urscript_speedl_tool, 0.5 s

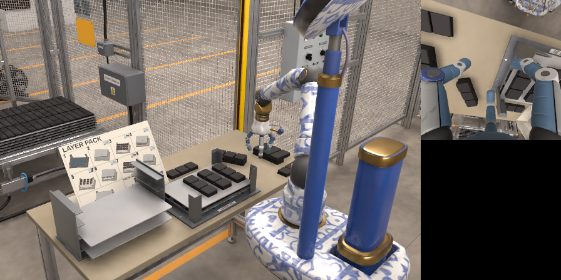R 230 830 1659, -1 100 0, -88 0 -47, 78, tips 0 -47 147, 40 24 147, -41 23 146. Base. Camera 1773, 1 43 90, 100 -1 0

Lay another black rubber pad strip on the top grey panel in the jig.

speedl(in_tool([-0.013, -0.272, 0.015, 0.01, 0.01, 0.24]), a=5)
rq_move(115)
set_thumb([0.000, 0.000, 0.000])
set_index([0.000, 0.000, 0.000])
set_middle([0.000, 0.000, 0.000])
set_base([0.000, 0.000, 0.000])
